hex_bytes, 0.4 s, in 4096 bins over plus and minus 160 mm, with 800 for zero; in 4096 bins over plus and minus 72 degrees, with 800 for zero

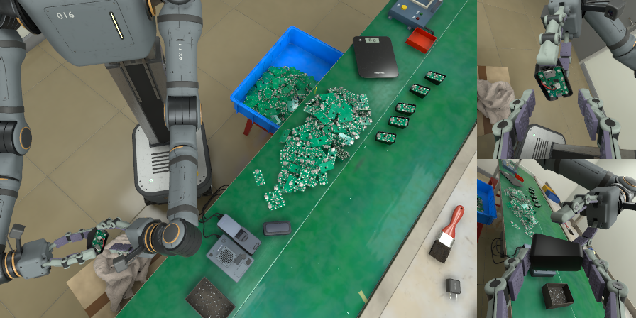R -359 814 108, 94 15 31, 33 -61 -72, 66. L -303 801 123, -84 53 9, -33 -64 69, 57. Camera 1135, 1 93 38, 100 -1 0

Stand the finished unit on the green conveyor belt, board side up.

7D47CF83380E8037A678E7AB7C98127F47F0733775
